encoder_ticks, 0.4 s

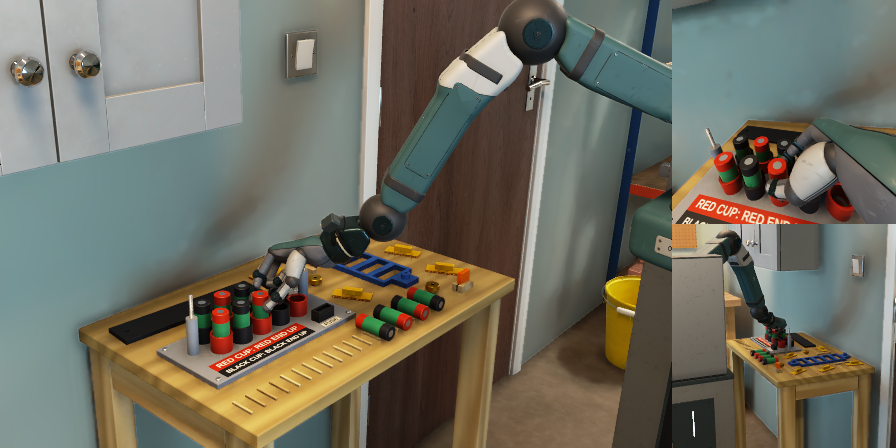R joints 54 57 95 -27 58, 502 -536 64, 70 -8 -71, -11 -99 0, 12, tips 15 27 124, 15 64 126, 7 45 63. Torso joints 657. Base. Camera 1281 301 628, -70 -62 -35, -66 75 2
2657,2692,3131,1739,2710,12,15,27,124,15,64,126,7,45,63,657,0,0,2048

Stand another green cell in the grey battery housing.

2657,2692,3130,1739,2710,19,15,22,124,15,68,126,7,44,63,657,0,0,2048
